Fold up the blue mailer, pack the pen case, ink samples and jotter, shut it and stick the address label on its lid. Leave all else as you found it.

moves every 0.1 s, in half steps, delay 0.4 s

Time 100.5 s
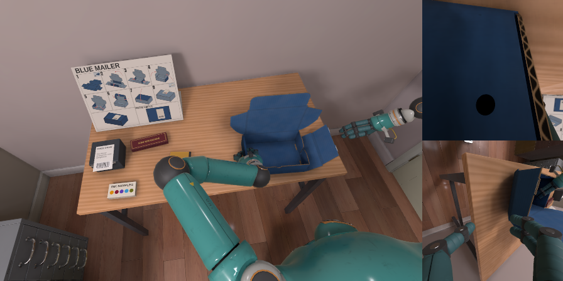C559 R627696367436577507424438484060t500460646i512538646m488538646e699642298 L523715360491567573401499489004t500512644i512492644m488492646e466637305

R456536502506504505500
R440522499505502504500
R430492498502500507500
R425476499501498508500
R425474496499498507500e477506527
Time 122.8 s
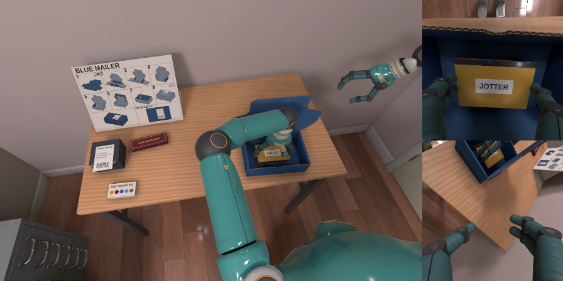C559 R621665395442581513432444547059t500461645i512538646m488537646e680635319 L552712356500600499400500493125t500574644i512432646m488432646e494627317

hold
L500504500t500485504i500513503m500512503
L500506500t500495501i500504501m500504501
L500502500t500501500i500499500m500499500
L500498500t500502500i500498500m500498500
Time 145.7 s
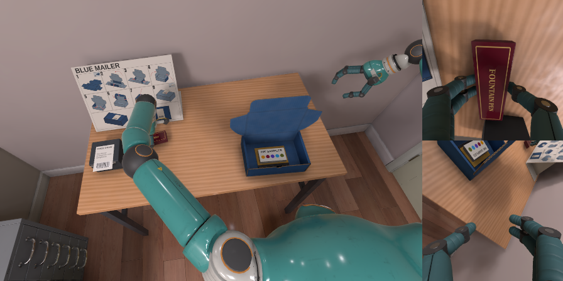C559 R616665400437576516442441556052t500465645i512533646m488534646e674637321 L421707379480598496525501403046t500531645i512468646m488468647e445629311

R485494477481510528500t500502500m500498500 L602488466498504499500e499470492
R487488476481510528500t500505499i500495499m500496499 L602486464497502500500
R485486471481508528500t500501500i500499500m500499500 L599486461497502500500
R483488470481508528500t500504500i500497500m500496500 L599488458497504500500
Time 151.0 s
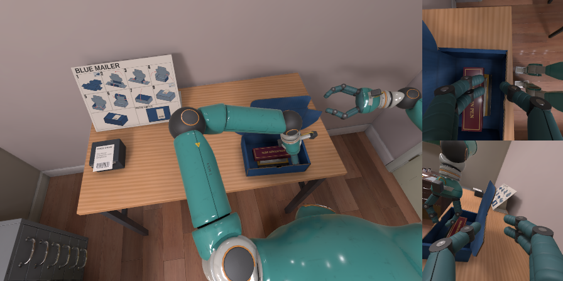C559 R597661380402518511503459591039t500471646i512527647m488528646e684660305 L566693344531595506506504400026t500521645i512477646m488479646e478617329

L505500494t500503501m500499501
hold
hold
R464500493503498500500e485522508 L502532504m500499500
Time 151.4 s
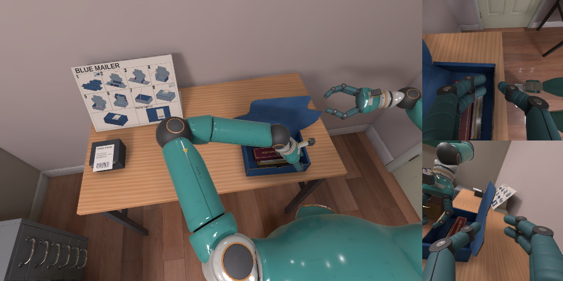C559 R597661380402518511503459591039t500471646i512527647m488528646e684660305 L570693339553585508507505400018t500516644i512481646m488482646e469623326

R428500486506498500500e476530516 L505562507
R423500489 L503562505498500499500
R434498494503500500500 L500546503
R443498493 L500524500
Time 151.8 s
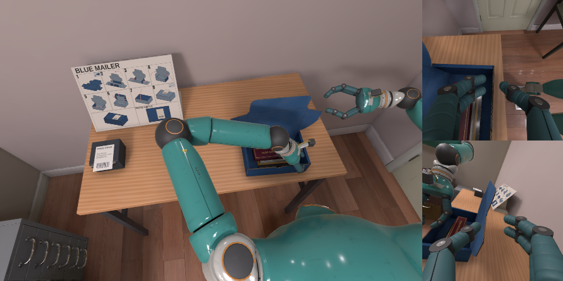C559 R597661379402518511502459591039t500471646i512527647m488528646e684660305 L571693339554584509507506400023t500521645i512481646m488481647e468624326

R450500494 L500508500
R469500497
hold
hold
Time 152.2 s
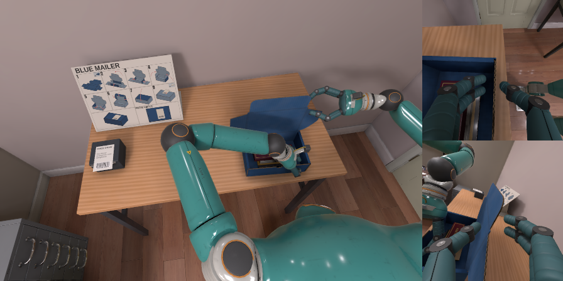C559 R581661377402518510501456590039t500471646i512527647m488528646e679665309 L571705339554584508507505400023t500521645i512481646m488480647e469632328

hold
hold
R500500500514498499500 Lt500496500i500503500m500505500
R500500497531496498500 Lt500495500i500504500m500506500
R500500497537494497500 Lt500495500i500504500
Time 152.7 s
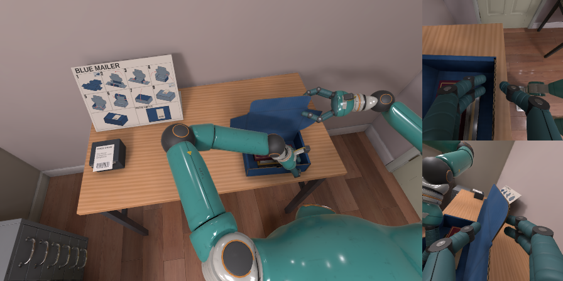C559 R575661377402518510502456590039t500471646i512527647m488528646e676665312 L571706339554584508507505400023t500521645i512481646m488480647e469632328

R500500497535494496500e498506499 Lt500495500i500504500m500506500
R501500498535494496500 Lt500495500i500504500m500506500
R500500497538494496500 Lt500495500i500504500m500506500
R501500496538494496500 Lt500495500i500504500m500506499
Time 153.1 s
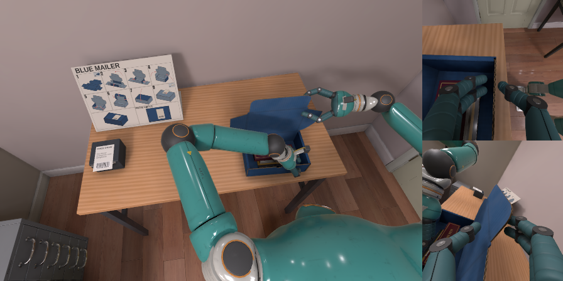C559 R575661376402517511499443582039t500471646i512527647m488528646e676667312 L571705339554584508507505400016t500517646i512483646m488484647e469632328

R501500496535494496500 Lt500501500i500504501m500506500
R501502496535494496500 Lt500501500i500504501
R501502493537496497500 Li500505500m500503500
R502500486537496497500e508508488 Lt500498499i500502499
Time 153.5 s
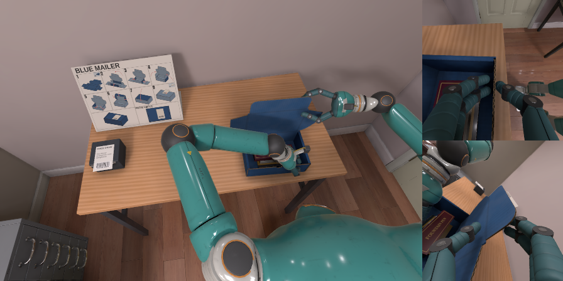C559 R575661376402517511493423563039t500471646i512528647m488528646e675669311 L571705339554584508507505400006t500512646i512488646m488491647e469632328

R503500481536498494500i500500499 Lt500488495i500507496m500508496
R504502480536500494500 L501504498t500479490i500513493m500515492
R504502480536500494500 L500510500t500475485i500518490m500521488
R504502480536500494500 L500514500t500476486i500517491
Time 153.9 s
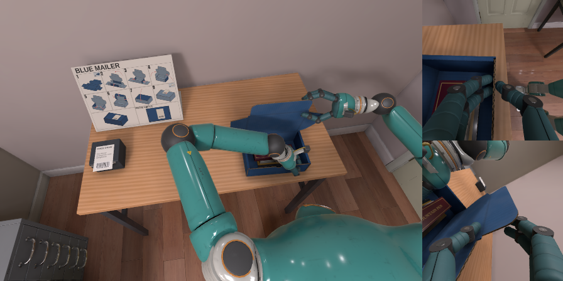C559 R576661375402517512489409540040t500471646i512528647m488528646e674672310 L571705340554584508507505400002t500513646i512492647m488495647e469632328

R504504480536500494500 L499516502t500477487e504504501
R506504484538500493500i500499500 L499520502e504504501
R505506488539500491500 L499524502
R505506491539500491500t500502499 L498524499
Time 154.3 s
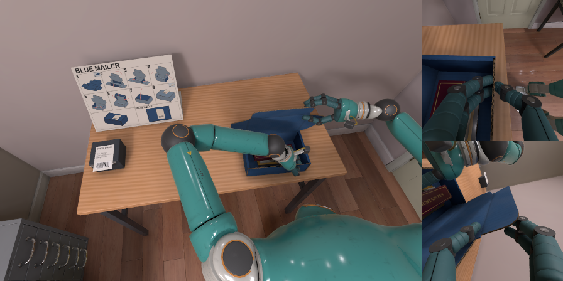C559 R576661370403518516484402514041t500470646i512529646m488528646e677674306 L572706339554583508507505400000t500509644i512495645m488496646e469633328

R505508491538502493500i500498500 L498524499
R505508494538504490500
R505508497538506490500i500497500
R504510501538508490500
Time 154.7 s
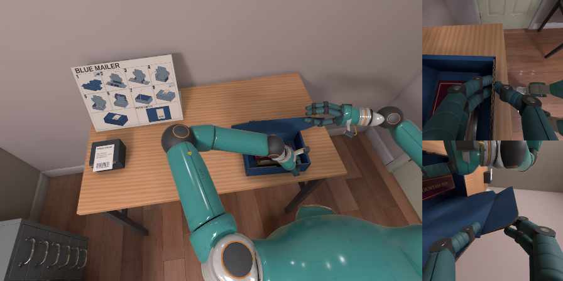C559 R577662366404518521479403487041t500470646i512529646m488528646e678676301 L572706339555583509507506400000t500509644i512494645m488496646e470632328

R503514505536510489500i500496500e511500483
R503524515528512489500
R502534528516514493500t500496501i500495500
R499540536493512502500i500493499
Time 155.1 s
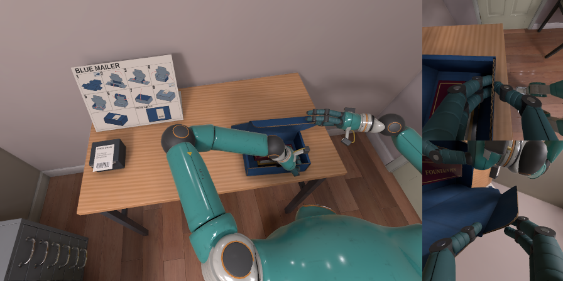C559 R578664365406517530471413460038t500473645i512530647m488528646e680679296 L572706339555583509507506400000t500508644i512494645m488495646e470633328

R496540539474510509500t500496501i500491499
R494534535466508513500t500498501i500490499
R495530527464506514500t500501500i500495499
R495530522464506514500t500504499i500495499m500497500
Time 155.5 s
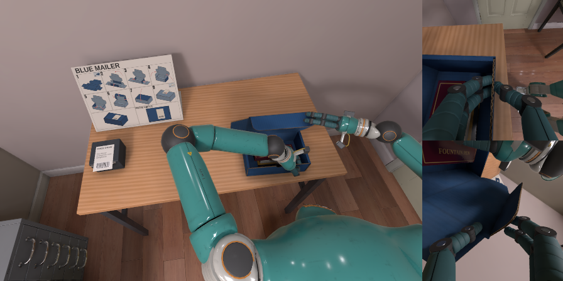C559 R578669369410517540465419453041t500472645i512533647m488528646e680681294 L572706339555583509507506400000t500508644i512494645m488495646e470633328

R494530519464506514500t500507498i500495498m500493499
R494530516464506514500i500494499
R495530515464506511500t500505499i500495499m500488498
R497526510475504508500t500502500
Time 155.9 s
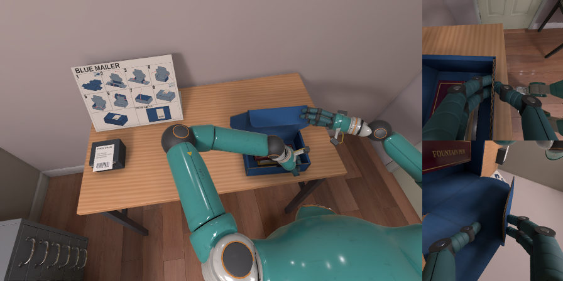C559 R578674374410517540471408473043t500471646i512531647m488531647e677683296 L572706339555583509507506400000t500508644i512494645m488495646e470633328

Rt500494502i500501501m500490499
Rm500488499
Rt500494501m500486498
R499506502497498497500t500493500i500505500m500489498
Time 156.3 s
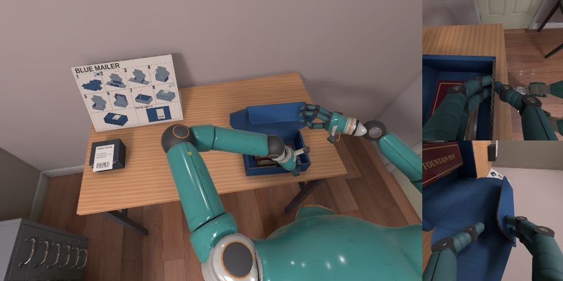C559 R577678377410516541480402496037t500478644i512527646m488537647e675685297 L572706339555583509507506400000t500508644i512494645m488495646e470633328

R501498496509496492500t500486500i500513500m500498499
R502486488524494487500t500479500i500521500m500508499
R503480487531494485500m500511499
R503476487531494485500m500511499e514482499
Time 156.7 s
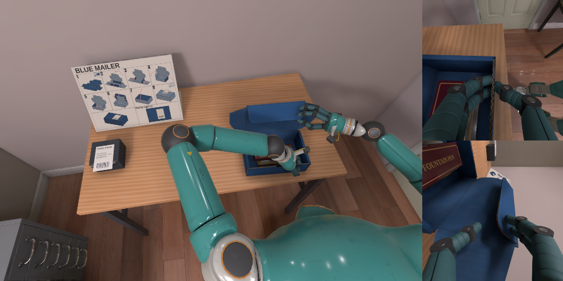C559 R577678377410516541481402497044t500471646i512528647m488538648e675685297 L572706339555583509507506400000t500508644i512494645m488495646e470633328

R503472487531492485500t500495500i500505499
R506464487529490488500m500504500
R515450486512484495500t500498500
R526444488490480502500i500499500m500500501
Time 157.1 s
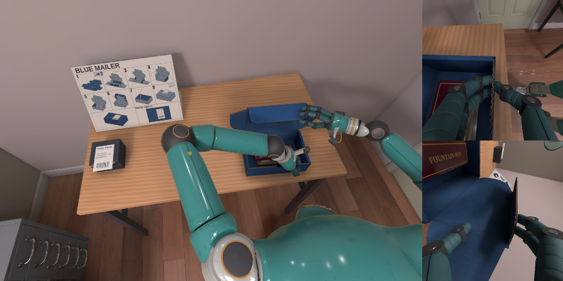C559 R577674374410517540471408475080t500451646i512549647m488547646e677683296 L572706339555583509507506400000t500508644i512494645m488495646e470633328

R545462499475484508500
R563484506468492510500t500501500
R570496510465496510500
R569498512462498510500
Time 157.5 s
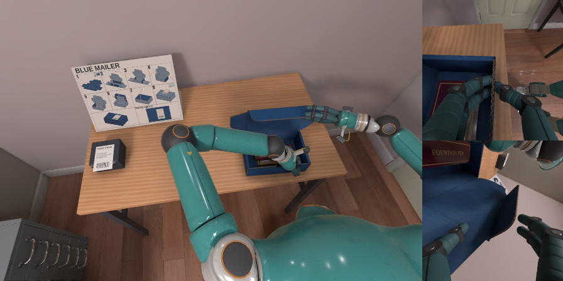C559 R580665371408518534469413463085t500448646i512551646m488551646e679680297 L572706339555583509507506400000t500508644i512494645m488495646e470633328

R564500515464500509500e518478492
R555504516464502506500
R543510518462504504500
R530514520463506503500
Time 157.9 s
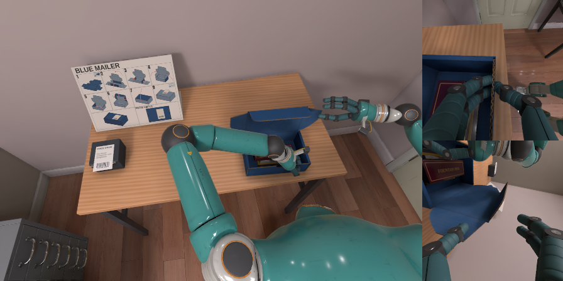C559 R593661372405518524477404483084t500449646i512551647m488550647e682677296 L572706339555583509507506400000t500508644i512494645m488495646e470633328

R519518524463510500500
R512522523464512499500
R508522525466512497500
R505524525466512497500
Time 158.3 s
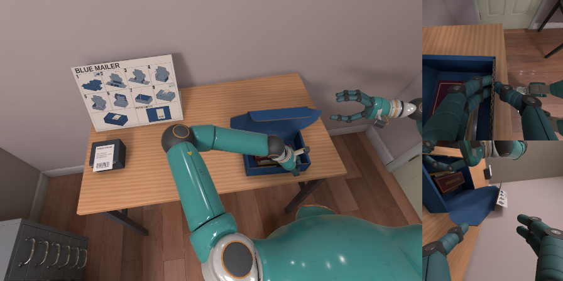C559 R604662375404520521482402511084t500449646i512550647m488550647e685672295 L572706339555583509507506400000t500508644i512494645m488495646e470633328

R504524527466512497500
R505524525464512496500
R505522525464512496500e500474518
R504522527466514497500e499476520
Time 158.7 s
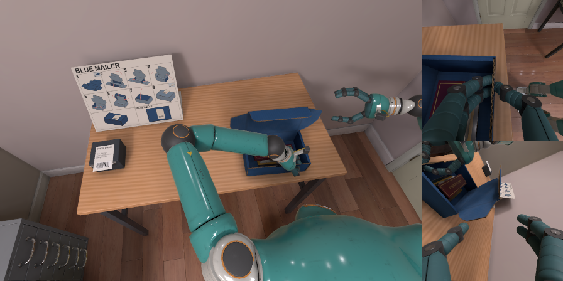C559 R607667379407527523483409538084t500449646i512550647m488550647e686668297 L572706339555583509507506400000t500508644i512494645m488495646e470633328

R502524525466512497500e492482522
R501522527464512496500
R498522527464510496500
R495524527464510496500
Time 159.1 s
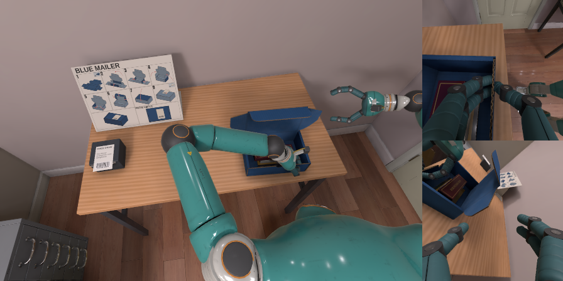C559 R608672384410536523486423562084t500449646i512550647m488550647e685663301 L572706339555583509507506400000t500508644i512494645m488495646e470633328

R492520528463508497500
R489520528463506497500
R484520528464504496500
R478518529464502496500
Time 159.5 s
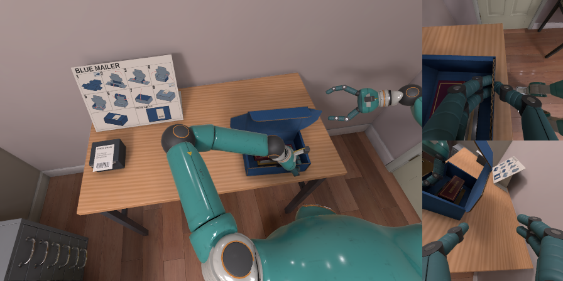C559 R608677390412544520490443582084t500449646i512550647m488550647e683660307 L572706339555583509507506400000t500508644i512494645m488495646e470633328

R474516530463500497500
R475516529466500497500
R484512518479500497500
hold
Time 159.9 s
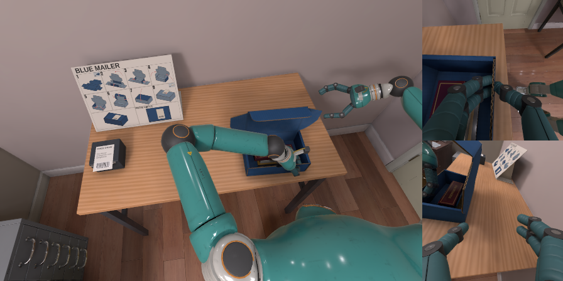C559 R605681395414550511493468595084t500449646i512550647m488550647e675658316 L572706339555583509507506400000t500508644i512494645m488495646e470633328

hold
hold
hold
hold
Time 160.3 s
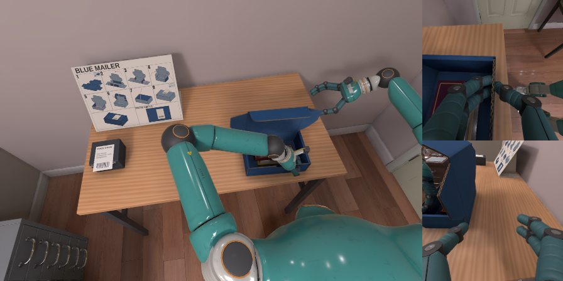C559 R601683400415553500493488599084t500449646i512550647m488550647e664656326 L572706339555583509507506400000t500508644i512494645m488495646e470633328

hold
R502504504
hold
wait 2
R470504492497500500500t500504500i500495500m500496500
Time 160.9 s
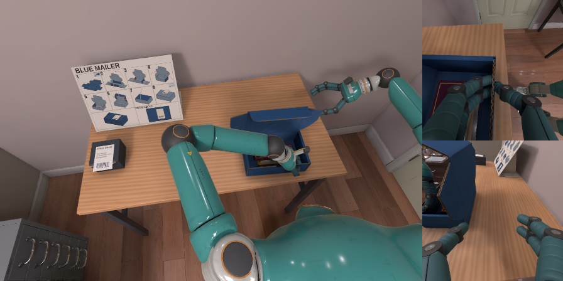C559 R601683399415553500493488599084t500449646i512550647m488550647e664656326 L572706339555583509507506400000t500508644i512494645m488495646e470633328

R445506482494502500500
R462504468500502500500i500495500m500496500e526506482
R491498455506500500500t500502500i500495500m500496500e547500467
R504498449507500501500t500502500i500495500m500496500e552502458
R502498449506500502500t500502500i500495500m500496500e546504458
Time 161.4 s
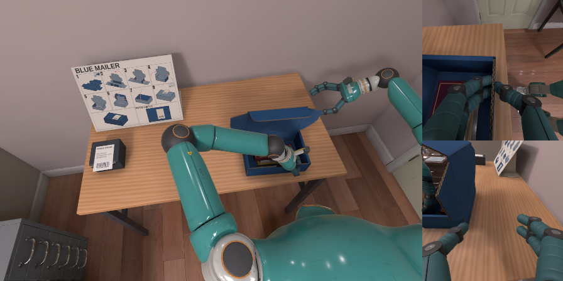C559 R598683399415553500493488599083t500450646i512550647m488550647e663657326 L572706339555583509507506400000t500508644i512494645m488495646e470633328

R495502451504500501500t500502500i500495500m500495500e537502466
R488504456t500504500i500495500m500495500e528502474
R483506462497498500500t500504500i500495500m500495500e516500485
R478508468492498501500t500505500i500495500m500495500
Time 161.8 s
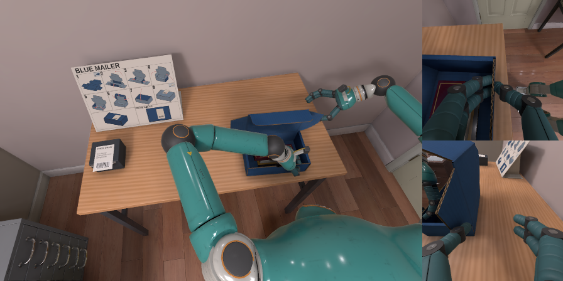C559 R593684390415553502494486599073t500454646i512543647m488545647e671658320 L572706339555583509507506400000t500508644i512494645m488495646e470633328

R474506475487500500500t500505500i500495500m500495500
R470504482487500500500t500504500i500495500m500495500
R467502490484500500500t500504501i500495500m500495500
R465502494482500500500t500504501i500495500m500495500
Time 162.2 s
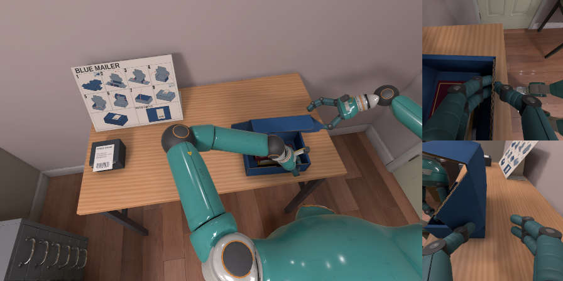C559 R591684380415553503493484599060t500462645i512538647m488539647e678658314 L572706339555583509507506400000t500508644i512494645m488495646e469633328

R466500500484500500500t500504501i500495500m500494500
R466500503487500500500t500504500i500495500m500494500
R468502504t500505500i500495500m500494500
R469500505t500505500i500495500m500494500
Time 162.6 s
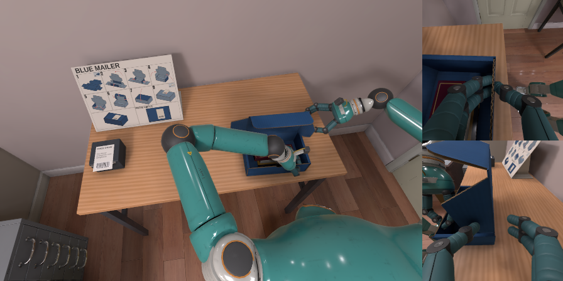C559 R586685375415553498493494600046t500470645i512532647m488534647e676658315 L572706339555583509507506400000t500508644i512494645m488495646e470633328

R472502508t500499500i500495500m500494500
R472502511i500495500m500494499
R477502512i500495500m500494499
R484502510t500499500i500495500m500494500
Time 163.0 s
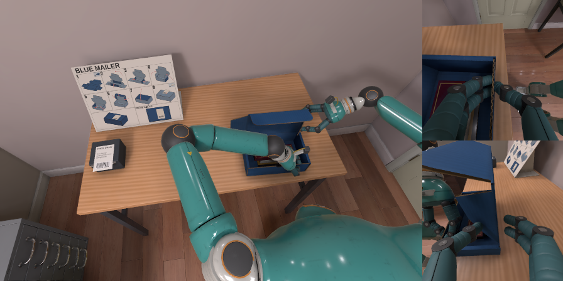C559 R579685375416553493493503600034t500475645i512527647m488527647e672659319 L572706340555583509507506400000t500508644i512494645m488495646e470633328

R488502508i500495500
R491500508i500495500m500496500
R494500508i500495500m500495500
R496502505i500495500m500495500
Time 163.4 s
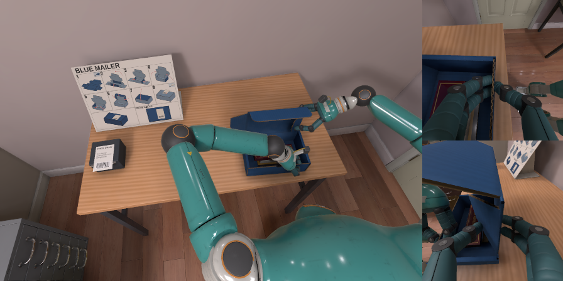C559 R574685376416553493493503600029t500475645i512521647m488520646e668659322 L572706340555583509507506400000t500508644i512494645m488495646e470633328

R496502502i500495500m500495500
R496502499i500495500m500495500
R494502498i500499500m500499500
R494502500t500510497i500494497m500493497
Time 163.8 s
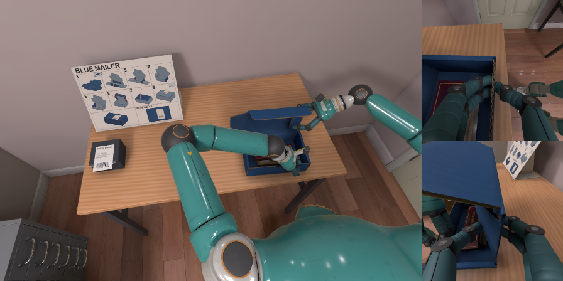C559 R572685377416553493493503600024t500474645i512515647m488515647e667660323 L572706340555583509507506400000t500508644i512494645m488495646e470633328

Rt500520493i500487494m500486494
R497502500t500526489i500482491m500481490
Rt500519491
Rt500517493i500485493m500482492
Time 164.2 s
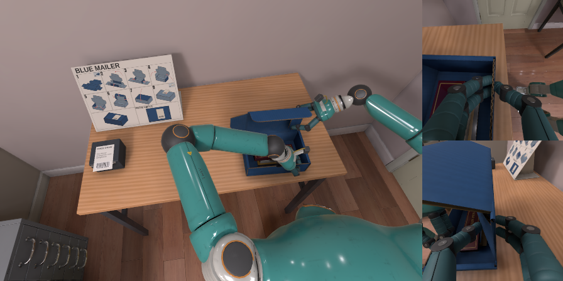C559 R571685377416553493493503600020t500474645i512511647m488511647e667660323 L572706340555583509507506400000t500508644i512494645m488495646e470633328

Rm500483492
hold
Rt500518492m500483491
R502500501
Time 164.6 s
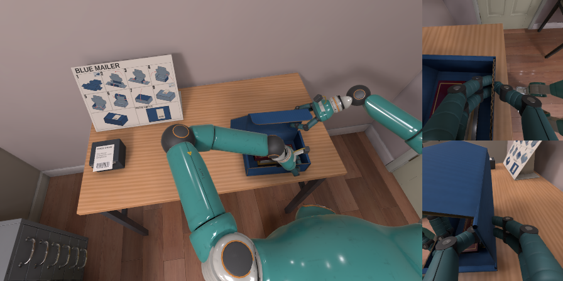C559 R570685377416553493493502600003t500485642i512505644m488505645e666660323 L572706339555583509507506400000t500508644i512494645m488495646e470633328

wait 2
L499516502t500488494i500509496m500510495
L497510503t500501500i500501500m500501500
L496502505t500501500i500499500m500499500
L496496505t500502500i500497500m500497500
L497496503t500502500i500496500m500496500
Rt500512495i500489495m500487493 L499496502t500507500i500491500m500489500
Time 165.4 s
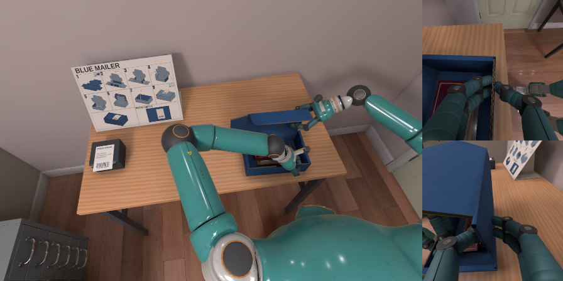C559 R570685377416553493493503600003t500485643i512504644m488505645e666660323 L572706340555583508507506400000t500509644i512494645m488495646e470633328

Rt500510496i500491496m500488494 L500482500t500518500i500483501m500481501
L498462499t500526500i500476501m500475501
Rt500511496 L495430496t500528500i500473501m500474500e489450491
L490404497t500524500i500473500m500473499e483434483
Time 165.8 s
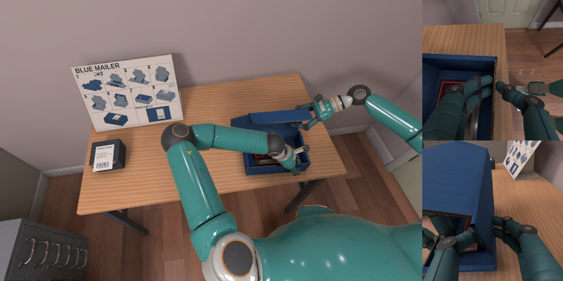C559 R570685377416553493493502600003t500484643i512505644m488505645e666660323 L571705340554584508507505400005t500514645i512491645m488492646e469632328

L482394493500502500500t500514500i500481500m500481499e474434475
Rt500513495i500490496m500487494 L474392491501502498500m500489500
L465398494
L461398503500502497500
